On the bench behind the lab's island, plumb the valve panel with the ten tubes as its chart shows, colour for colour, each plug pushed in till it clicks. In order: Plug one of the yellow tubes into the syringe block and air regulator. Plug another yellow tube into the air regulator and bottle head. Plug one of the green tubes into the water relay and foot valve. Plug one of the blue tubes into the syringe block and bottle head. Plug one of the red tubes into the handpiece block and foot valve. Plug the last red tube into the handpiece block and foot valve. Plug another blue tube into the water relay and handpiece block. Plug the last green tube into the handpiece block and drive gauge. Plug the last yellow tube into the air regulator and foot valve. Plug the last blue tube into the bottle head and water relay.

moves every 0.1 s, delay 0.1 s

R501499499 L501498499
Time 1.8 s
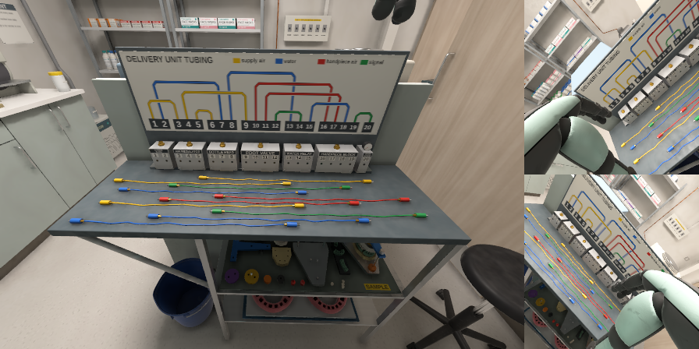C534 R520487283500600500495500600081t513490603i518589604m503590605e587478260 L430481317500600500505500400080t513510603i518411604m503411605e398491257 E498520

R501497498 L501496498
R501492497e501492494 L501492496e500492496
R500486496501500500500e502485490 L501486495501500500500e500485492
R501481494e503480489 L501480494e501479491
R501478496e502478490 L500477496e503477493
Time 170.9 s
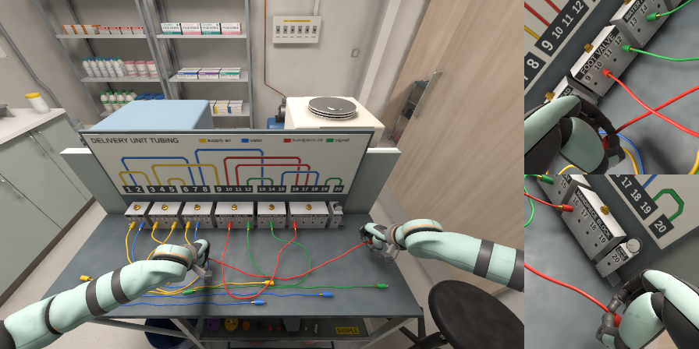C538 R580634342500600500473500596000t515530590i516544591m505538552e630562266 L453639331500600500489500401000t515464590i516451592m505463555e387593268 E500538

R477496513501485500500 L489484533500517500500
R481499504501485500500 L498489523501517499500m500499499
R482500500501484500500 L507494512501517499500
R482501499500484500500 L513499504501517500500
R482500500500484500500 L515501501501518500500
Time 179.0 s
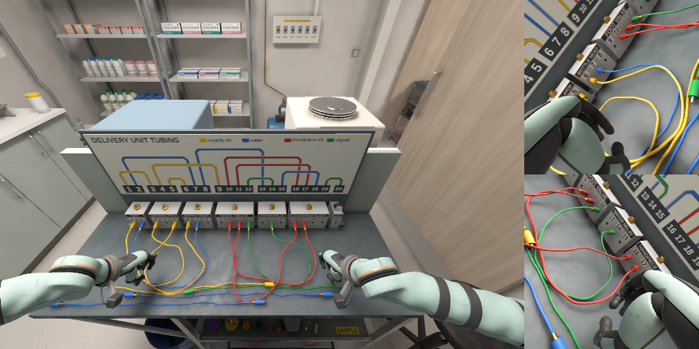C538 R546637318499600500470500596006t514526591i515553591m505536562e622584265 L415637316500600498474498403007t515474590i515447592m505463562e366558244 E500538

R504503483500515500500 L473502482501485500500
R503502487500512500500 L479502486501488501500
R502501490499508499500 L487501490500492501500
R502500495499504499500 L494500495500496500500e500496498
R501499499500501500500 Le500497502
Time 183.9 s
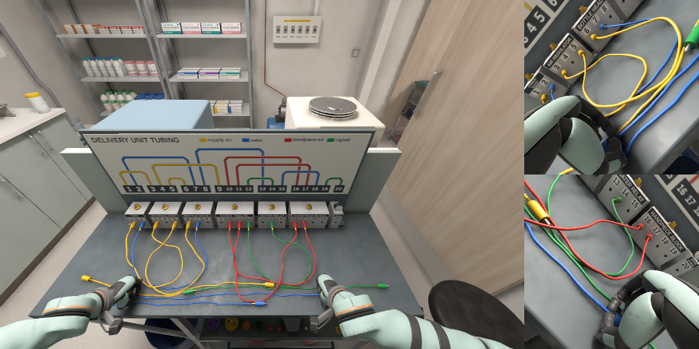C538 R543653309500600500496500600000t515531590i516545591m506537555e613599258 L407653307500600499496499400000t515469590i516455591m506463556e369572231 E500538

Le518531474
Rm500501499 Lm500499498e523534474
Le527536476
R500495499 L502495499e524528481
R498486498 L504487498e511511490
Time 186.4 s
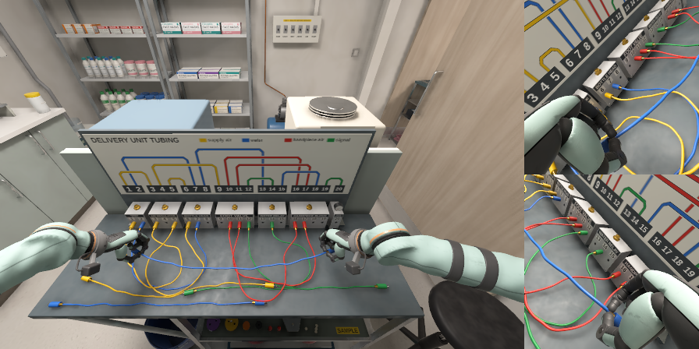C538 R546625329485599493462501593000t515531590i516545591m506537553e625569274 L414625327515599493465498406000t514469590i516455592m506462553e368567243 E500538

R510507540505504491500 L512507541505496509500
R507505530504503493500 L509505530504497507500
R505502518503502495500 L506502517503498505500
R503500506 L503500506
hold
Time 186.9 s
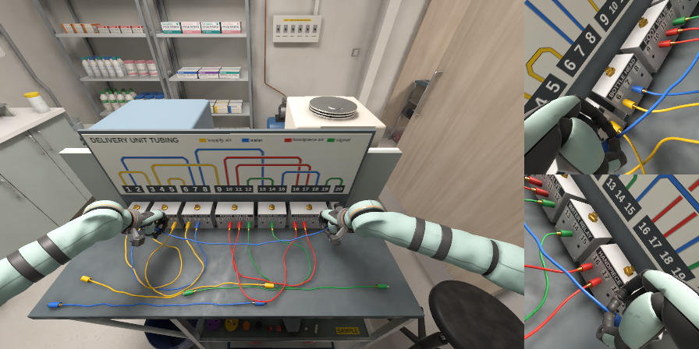C538 R550629348500600499468500595000t515531590i516545591m506537553e617572283 L418629346500600499471500404000t514469590i516455592m506462553e375579259 E500538

R500499498
L501499499
hold
hold
R500499499 L500499499
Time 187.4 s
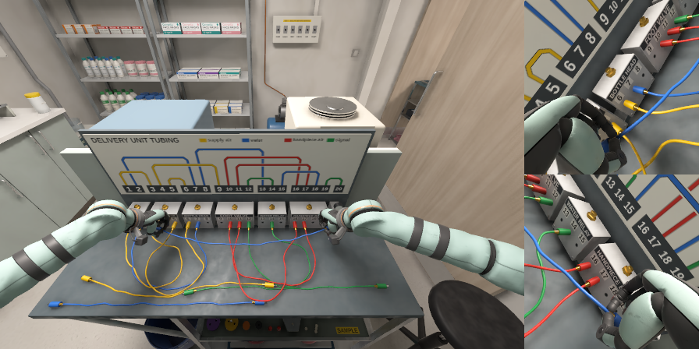C538 R550629349500600500468500595000t515531590i516545591m506537553e617573283 L418629347500600500471500404000t514469590i516455592m506462553e376579260 E500538

L500499499
hold
hold
hold
B500497500
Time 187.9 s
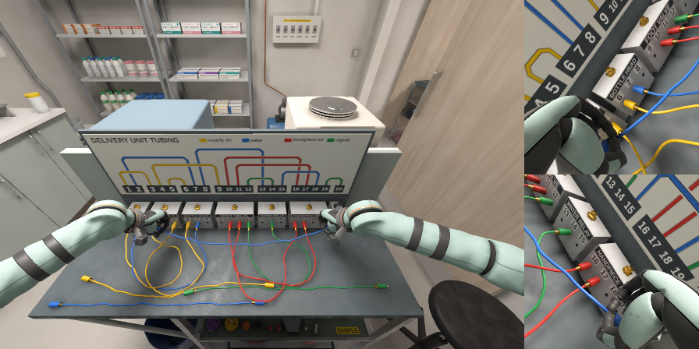C538 R550629349500600500468500595000t515531590i516545591m506537553e617573283 L418629347500600500471500404000t514469590i516455592m506462553e376579260 E500538

B500488500
B499475500
B498462499
B498451499
B498444499
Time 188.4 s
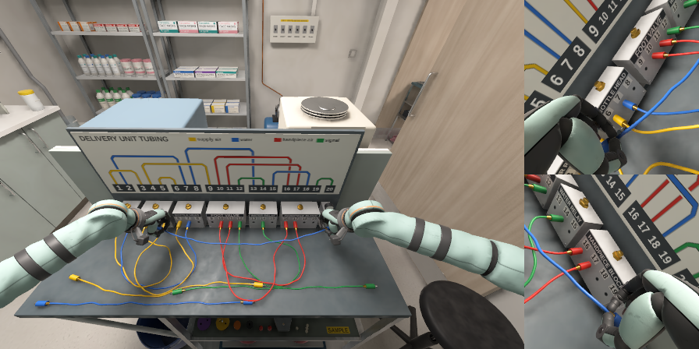C538 R552629349501600500468500595000t515531590i516545591m506537553e618572283 L420629347500600500471500404000t514469590i516455592m506462553e376580260 E500538

R503500499 B498441499
B498442499
B498447499
B498456499
B499467500
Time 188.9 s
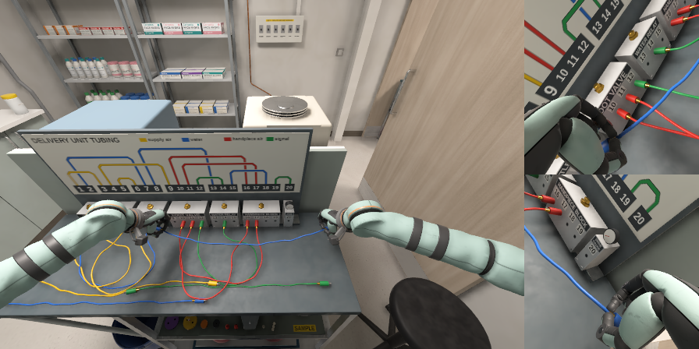C538 R549629349500600500468500595000t515531590i516545591m506537553e613573283 L418629347499600500471500404000t514469590i516455592m506462553e371579260 E500538

B500480500
hold
hold
hold
hold
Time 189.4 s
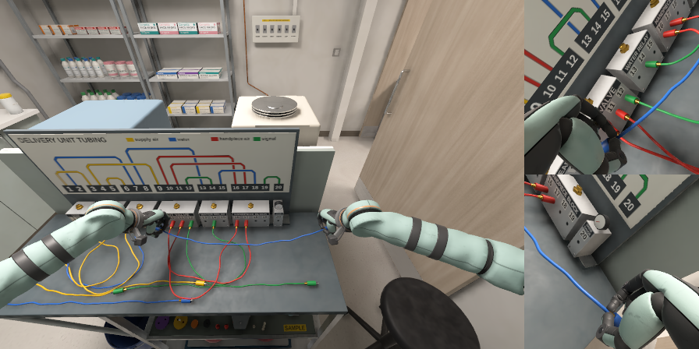C538 R549629349500600500468500595000t515531590i516545591m506537553e617573283 L418629347500600500471500404000t514469590i516455592m506462553e375579260 E500538

hold
hold
hold
hold
hold
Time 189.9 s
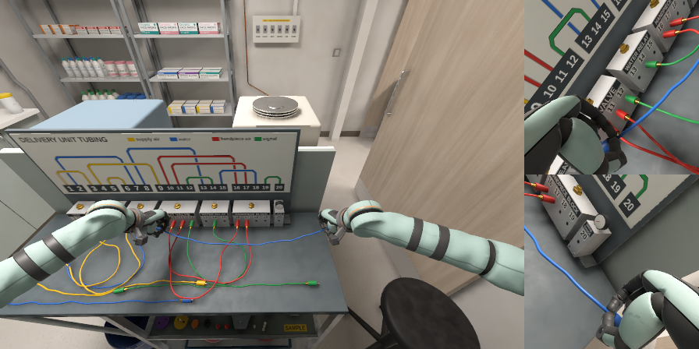C538 R550629349500600500468500595000t515531590i516545591m506537553e616573283 L418629347500600500471500404000t514469590i516455592m506462553e375579260 E500538

R496499499500497500500 L503500499500503500500
R494500499500494500500 L510500500500507500500
R491501500500490500500 L517501500500512500500
R488502501500486500500 L522502501500516500500
R486503501500484500500 L524502501500518500500
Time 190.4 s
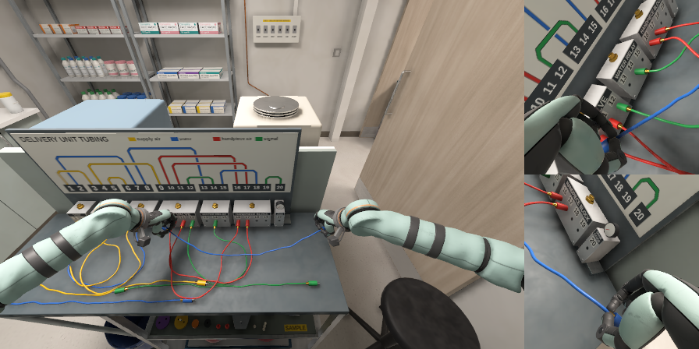C538 R547630349500600500457500590000t515531590i516545591m506537553e616573285 L424630347500600500458500409000t514469590i516455592m506462553e377580262 E500538

R485503501500483500500 L524502501500518499500
R485502501500483501500 L524503501500518499500
R485502501500484501500 L524503501500518500500
R485503500500484500500 L524502500500518500500
R485503500500483500500 L524502500500518500500
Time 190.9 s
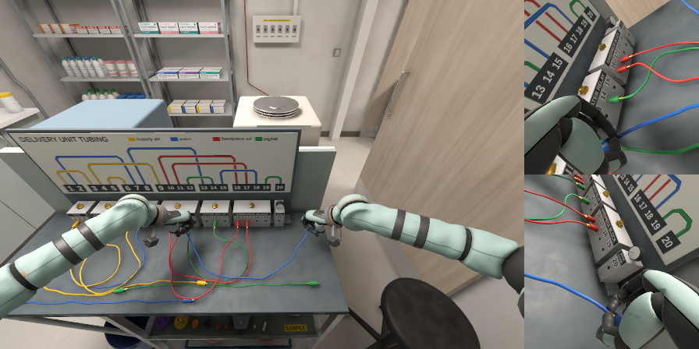C538 R538633350500600500430500572000t515531590i516545591m506537553e612572289 L437632348500600500429500430000t514469590i516455592m506462553e382582270 E500538

R485502501500483500500 L525502501500518500500
R485502501500483500500 L525503501500518499500
R485502500500483500500 L524503501500517499500
R485503500500483500500 L524503501500517500500
R484502501501484500500 L524502501500518500500
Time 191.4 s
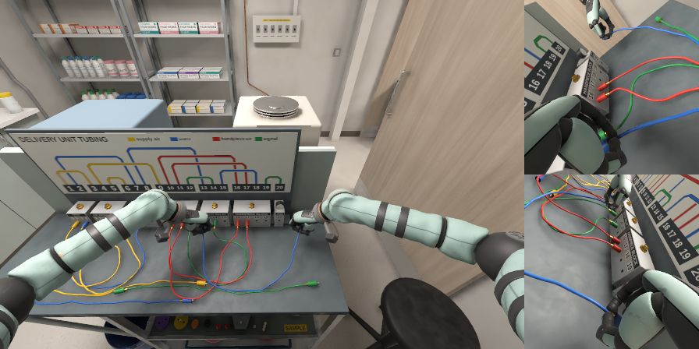C538 R530635351500600500411500545000t515531590i516545591m506537553e606572296 L451635349500600500409500458000t514469590i516455592m506462553e390585279 E500538

R485503500501484500500 L524502500500518500500
R486503500500484500500 L524503500500518500500
R486502500500485500500 L522504502500516500500
R489501500500488500500 L515509505500511500500
R493500500500492500500 L507513507500505500500
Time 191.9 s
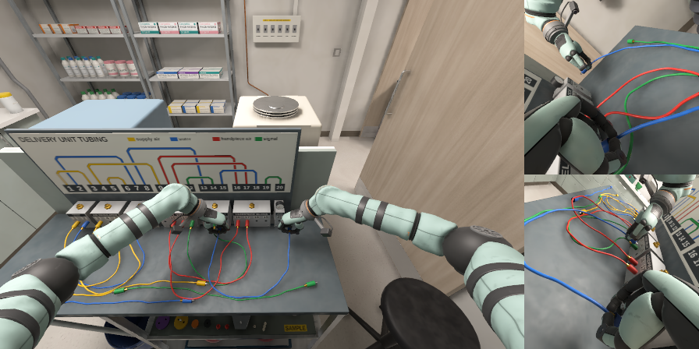C538 R521637351500600500401500517000t515531590i516545591m506537553e597575300 L463638351500600499401500490000t514469590i516455592m506462553e401587289 E500538

R497499499500496500500 L503509504
L501502500501500500500
hold
hold
R500499499
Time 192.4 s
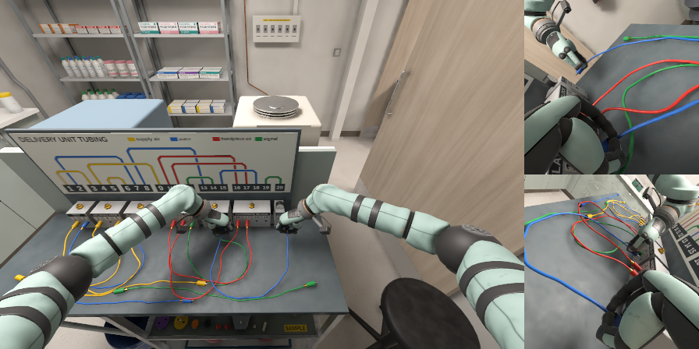C538 R520637351500600500401500512000t515531590i516545591m506537553e594576302 L465642353500600500400500492000t514469590i516455592m506462553e406589291 E500538

hold
L500499500499499500500
L500500501496498500500
L499500501496498501500
L500499502
L500498502
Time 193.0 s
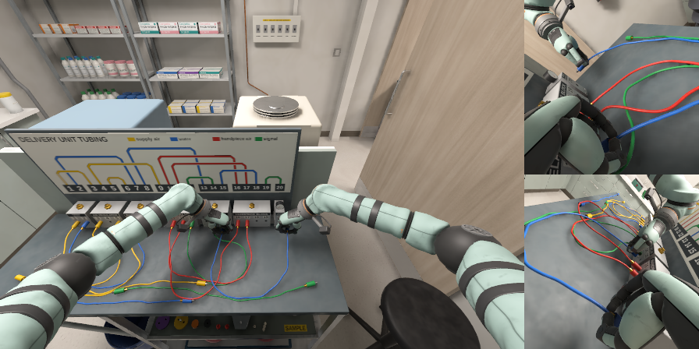C538 R520637351500600500401500512000t515531590i516545591m506537553e594576302 L464642353500600496401499490000t514469590i516455592m506462553e407588292 E500538

L500499502
L500499502
L500498502
L500498503
L500499503
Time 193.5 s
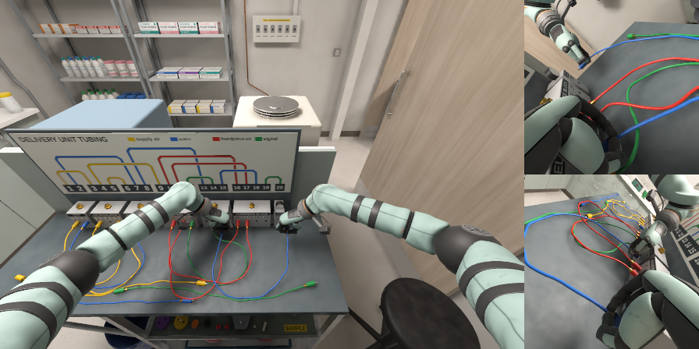C538 R520637351500600500401500512000t515531590i516545591m506537553e594576302 L464642355500600495401499490000t514469590i516455592m506462553e408588294 E500538

L500498504500500502500
L501496505500500506500
L502496507500500509500
L502497509500500511500
L501498510500499510500
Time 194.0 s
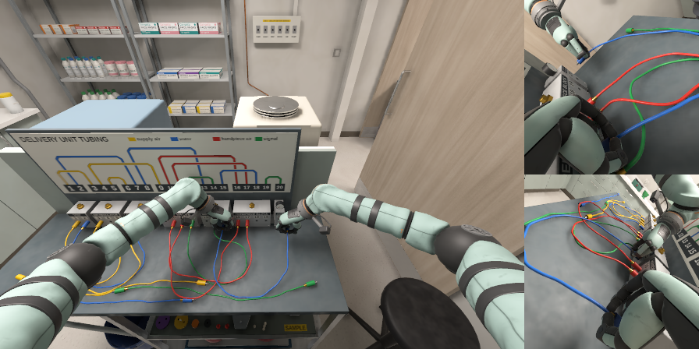C538 R520637352500600500401500512000t515531590i516545591m506537553e594576302 L464642358492600495401491490000t516469590i516455592m506462553e411585297 E500538

L499499512
L499499510500500502500
hold
R499500503500500500500 L498499509
hold
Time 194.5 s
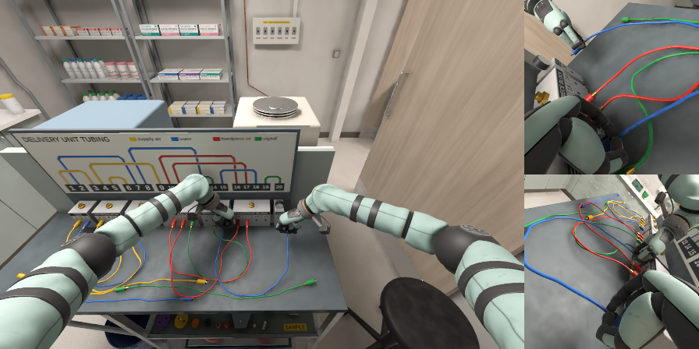C538 R520637353500600500401500512000t515531590i516545591m506537553e593576304 L464642361482598495402482490000t516469590i516455592m506462553e415583302 E500538

L498499507
L498499502
L499499500
hold
hold
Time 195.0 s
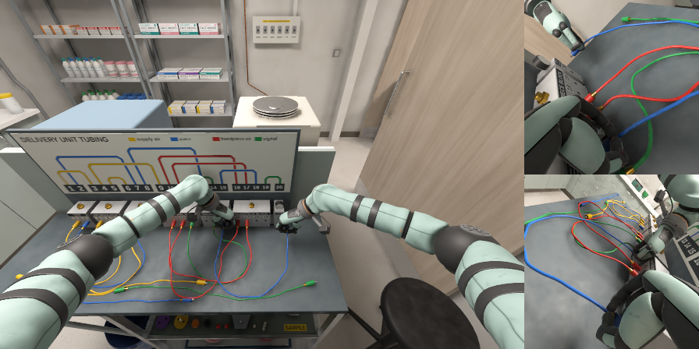C538 R520637352500600500401500512000t515531590i516545591m506537553e593576303 L464642359482598495402482490000t516469590i516455592m506462553e413583300 E500538

L499499501
hold
L499499500m500500501
L499499497t499499500i500499499m500501504
L499500496t499503501i499494500m500502507
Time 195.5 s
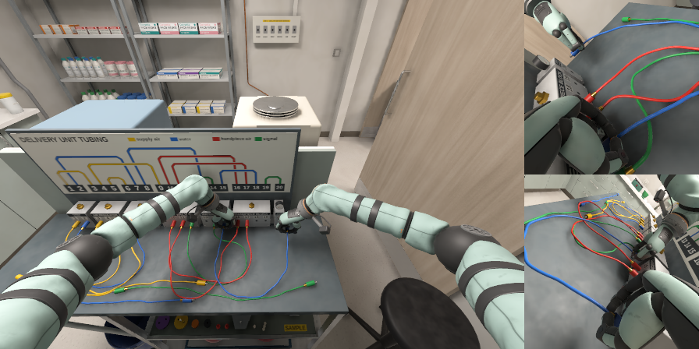C538 R520637352500600500401500512000t515531590i516545591m506537553e593576302 L464642359482598495402482490000t516469590i516455592m506462553e413583300 E500538

Lt500505501i499492500m500501506
R495497498 L498494497500500499500t500505501i499493500m500500505
R487495498500499500500 L497485495i499496500m500500504
R474495498500497500500 L486482492501499498500
R461495498500496500500 L467486489502498494500
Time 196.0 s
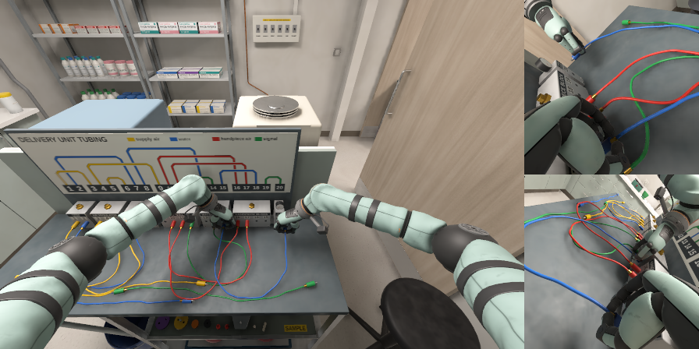C538 R517637351500600500401500511000t515531590i516545591m506537553e592576302 L464639357483598495402483490006t515474591i515447591m506463561e410583298 E500538

R453498498500496500500 L454493487502497491500
R452501499501496500500 L450499486502497491500i500501500
R463506502501497500500 L456502488502498492500
R482511505501498500500 L469503491502499494500
R496511505 L484502495501499497500
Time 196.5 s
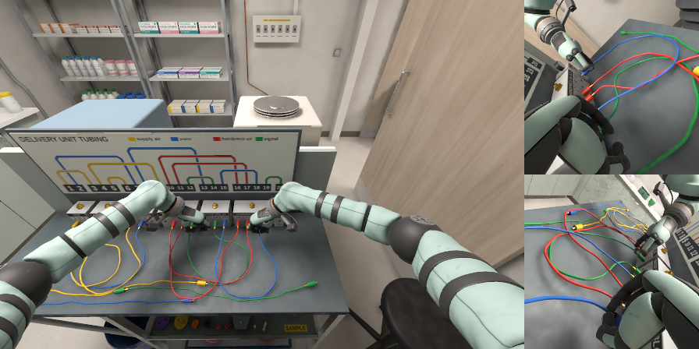C538 R495638352500600500400500504000t515531590i516545591m506537553e574578308 L442637351497600499401497485006t515474591i515447592m506464562e393583284 E500538

L496500498
R502500500
L501498499
hold
hold
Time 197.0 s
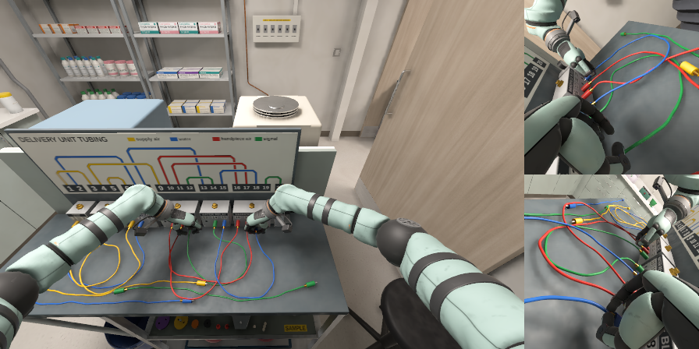C538 R493641353500600500400500503000t515531590i516545591m506537553e569580308 L437638350500600500401500484006t515474591i515447592m506464562e390584281 E500538

hold
R502497498 L501498498
hold
hold
R501498499
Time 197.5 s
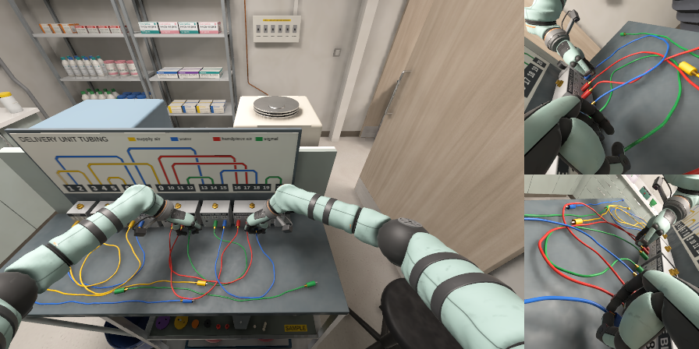C538 R494641353500600500400500503000t515531590i516545591m506537553e570580308 L438638350500600500401500484006t515474591i515447592m506464562e390584281 E500538

L501498499
hold
R502500500
R503502500
R502501501
R501499502
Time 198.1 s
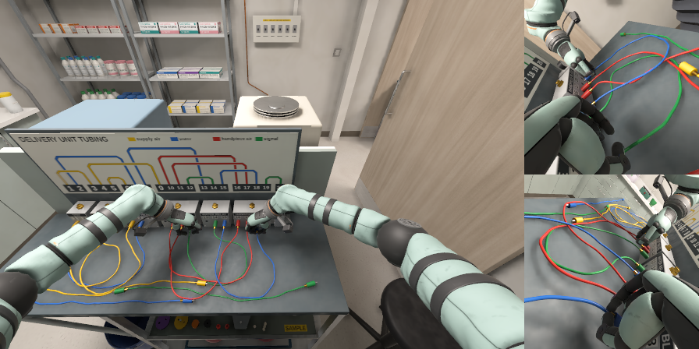C538 R494642354500600500400500503000t515531590i516545591m506537553e570580308 L438638350500600500401500484006t515474591i515447592m506464562e390584281 E500538

R501498502
R501498502
R501498502
R501498502
R501498502
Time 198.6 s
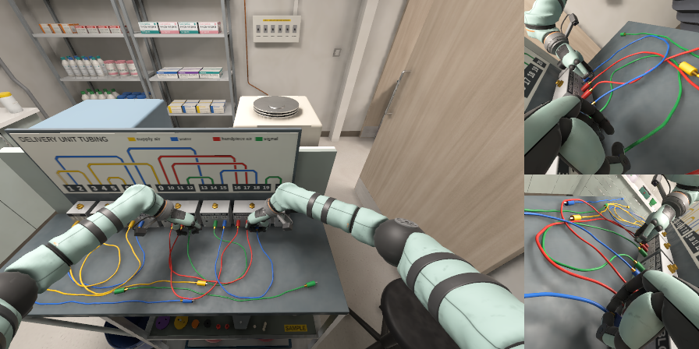C538 R494642356500600500400500503000t515531590i516545591m506537553e569580308 L438638350500600500401500484006t515474591i515447592m506464562e390584281 E500538

R500499503
R500499504500500501500
R500499505500500503500
R501500508500500504500
R502500510500500503500
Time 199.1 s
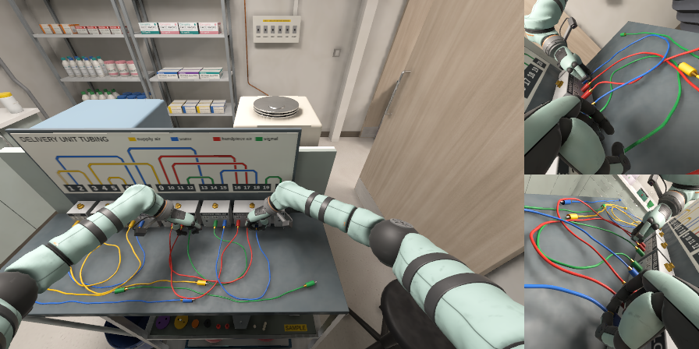C538 R494642358497600500400497503000t516531590i516545591m506537553e566581309 L438637350500600500401500484006t515474591i515447592m506464562e390584282 E500538

R502499511
R503499512
R503499510500501501500
hold
hold
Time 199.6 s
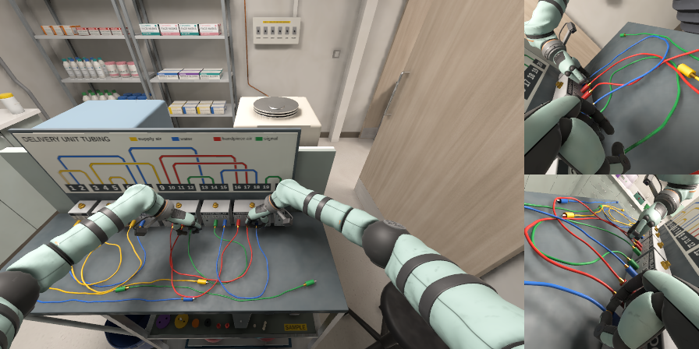C538 R493642362495600500400495503000t517531590i516545591m506537553e563581310 L438637351500600500401500484006t515474591i515447592m506464562e391584283 E500538

R503499508
R503499504
R502498500
R502498500e504496502
R502498500
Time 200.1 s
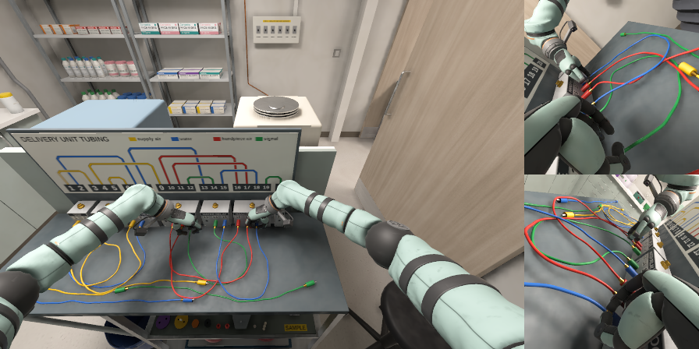C538 R493642360495600500400495503000t517531590i516545591m506537553e565582308 L438638350500600500401500484006t515474591i515447592m506464562e391584282 E500538

hold
hold
R502498499m500500499
R502498497t499503498i500498498m500500501
R501499497t499499500i500504500m500500505
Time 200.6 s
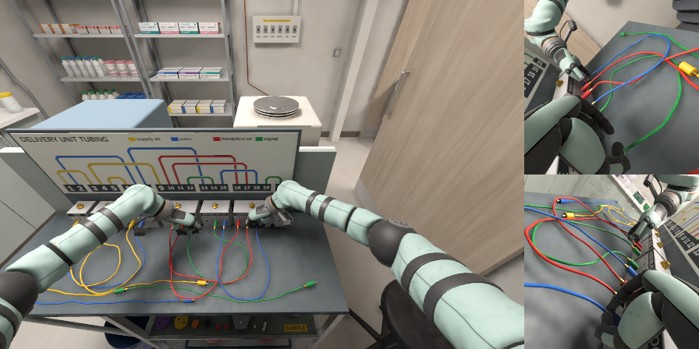C538 R494642359495600500400495503000t516531590i516545591m506538553e566581309 L438638350500600500401500484006t515474591i515447592m506464562e391584281 E500538

R501498497t499495500i499507500m500499509 L501498498
R501492496i499507500 L498497495500497500500
R502486494500501500500t499496500 L494497493500493500500
R508485490500505499500 L489497489500489500500
R513488486500510499500 L486496486500485500500
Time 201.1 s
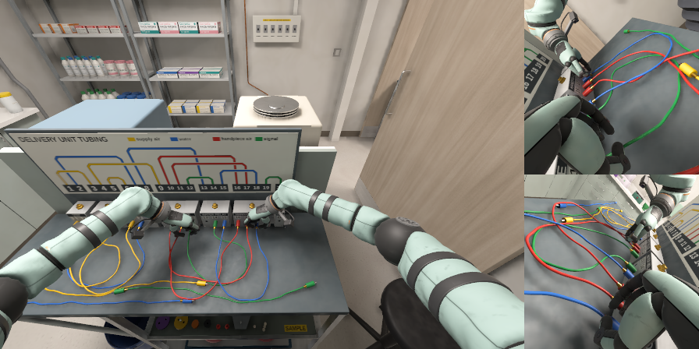C538 R494639357495600500400495505006t515526590i515552591m506536562e569579308 L436637348500600500403500476006t515474591i515447592m506464562e388584278 E500538

R517492483499513500500 L485496484500483500500
R518495482499514500500 L484496483500482500500
R518497482499514500500 L484497484500482500500
R518497482499514500500 L484497484500483500500
R518498482499515500500 L483498484500483500500
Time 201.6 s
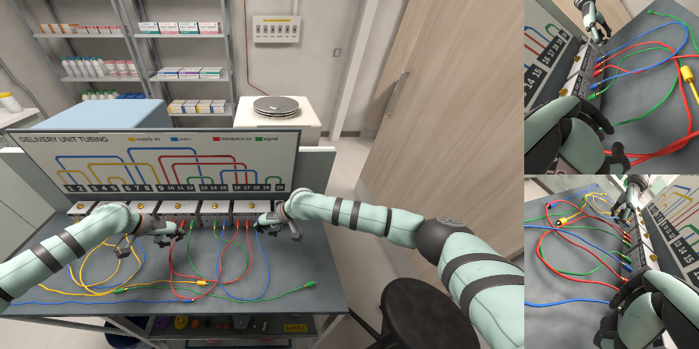C538 R503636349496600501405496530006t514526590i515553591m506536562e586576306 L426636340500600500416500446006t515474591i515447592m506464562e378580265 E500538

R518499482499515500500 L483498484500483500500
R518498482499514500500 L484498484500483500500
R518498482499514499500 L484498484500483500500
R518499483500515499500 L484499484500482500500
R518499483500515500500 L484499484500482500500
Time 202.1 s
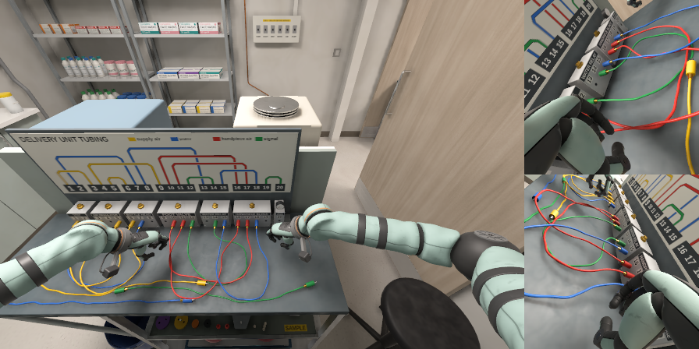C538 R513636339497600501417497556006t514526590i515553591m506536562e599576299 L417636331500600500439500421006t515474591i515447592m506464562e371574251 E500538

R518499483499514500500 L484499484500483500500
R518500483499514499500 L484499484500483501500e497498478
R518500482499515499500 L484499484500483500500
R518500482500515499500 L483499484500482500500
R517501482500514499500 L483500484500482501500
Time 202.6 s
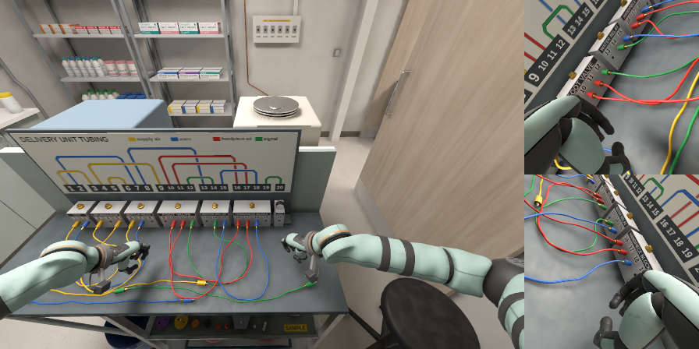C538 R523636330498600501436498577006t514526590i515553591m506536562e608581289 L407636323501600500468500405006t515474591i515447592m506464562e369571239 E500538

R518501483500514500500 L484501484500483501500
R518502483500514500500 L484502485500483500500
R518503483499515499500 L484503485500482500500
R516503484499514499500e506506486 L484503484500483500500
R515502485500512499500 L485502485500484501500
